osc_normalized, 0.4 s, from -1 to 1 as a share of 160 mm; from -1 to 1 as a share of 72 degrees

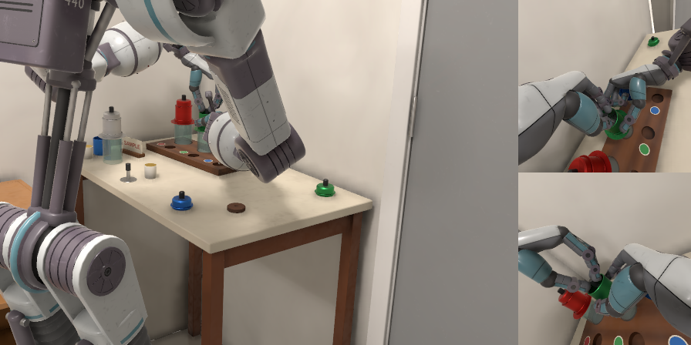R 827 321 114, 33 91 -25, 94 -35 -1, 30, tips 22 23 153, 22 90 155, 9 56 79. L 827 331 160, 0 0 -100, -56 83 0, 8, tips 22 -44 153, 33 -72 154, 9 -72 154. Base. Camera -803 -813 581, 82 48 -30, 51 -86 4

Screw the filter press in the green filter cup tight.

[0.000, 0.000, 0.000, 0.000, 0.000, 0.000, 0.75, 0.000, 0.000, 0.000, 0.000, 0.000, 0.000, 0.000, 0.000, 0.000, -0.011, -0.003, 0.039, 0.004, 0.000, 0.528, 0.74, 0.001, 0.006, 0.006, -0.001, -0.006, -0.001, 0.000, 0.000, 0.000, 0.000, 0.000, 0.000]
